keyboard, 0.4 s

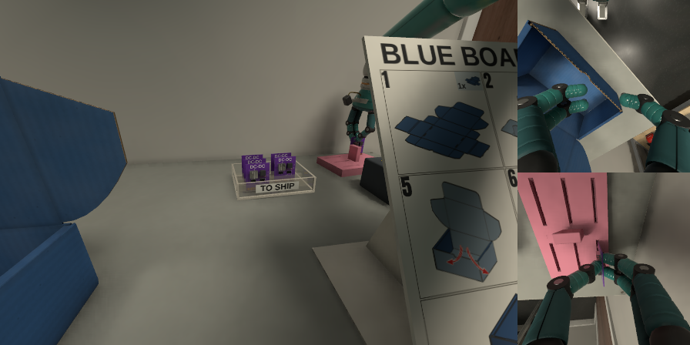R 323 138 657, -4 99 13, -30 -14 94, 0, tips 0 -9 145, 12 4 146, -12 4 146. L -323 75 -13, 0 100 0, -61 0 -79, 40, tips 0 29 130, 12 -28 130, -12 -28 130. Base. Head -51 22. Camera 1072, 0 37 93, 100 0 0

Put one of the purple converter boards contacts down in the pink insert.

R> f7 L> x1
